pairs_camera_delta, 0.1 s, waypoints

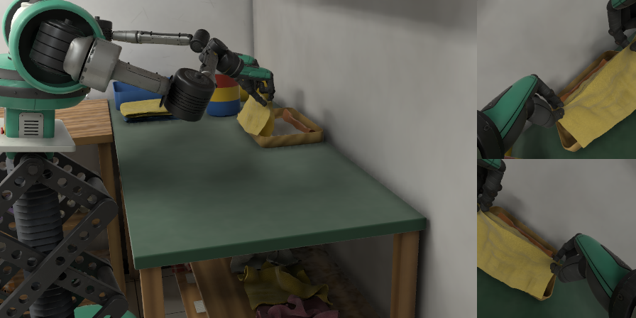R 78 -163 1811, 30 87 40, 90 -40 20, 0, tips 16 43 122, 16 58 123, 7 45 63, -10 43 56, -22 42 51. L 46 -222 1989, 34 88 32, -94 33 9, 1, tips 15 -33 123, 20 -47 124, 4 -51 124, -13 -47 122, -28 -49 109. Base. Camera 533, -4 -95 -31

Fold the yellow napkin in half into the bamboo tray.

R: position x=+30 y=+18 z=+13 rotation rx=+0.4 ry=+0.6 rz=-1.7 thumb thumb_x=+0 thumb_y=+1 thumb_z=+0 index index_x=+0 index_y=-2 index_z=+0 middle middle_x=+0 middle_y=+0 middle_z=+0 ring ring_x=+0 ring_y=+0 ring_z=+0 little little_x=+0 little_y=+0 little_z=+0 | L: position x=+30 y=+18 z=+13 rotation rx=+0.6 ry=+0.1 rz=-0.6 grip=-1 thumb thumb_x=+1 thumb_y=-8 thumb_z=-2 index index_x=-1 index_y=+5 index_z=-2 middle middle_x=+0 middle_y=+0 middle_z=+0 ring ring_x=+0 ring_y=+0 ring_z=+0 little little_x=+0 little_y=+0 little_z=+0 | base forward=+0 left=+0 turn_left=+0.0
